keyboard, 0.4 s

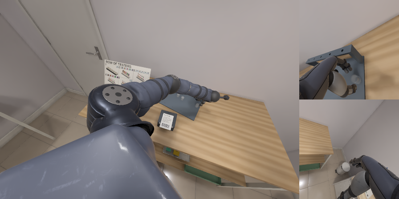R 469 199 -326, 0 100 0, 89 0 46, 96, tips 15 -12 123, 21 106 124, 4 106 125, -13 107 122, -28 104 102. L 404 660 508, 0 100 0, -7 0 -100, 40, tips 15 -19 124, 23 -74 125, 6 -74 126, -10 -40 66, -22 -39 59. Base. Head 63 51. Camera 725, 0 77 63, 100 0 0

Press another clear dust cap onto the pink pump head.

L> a1 f30
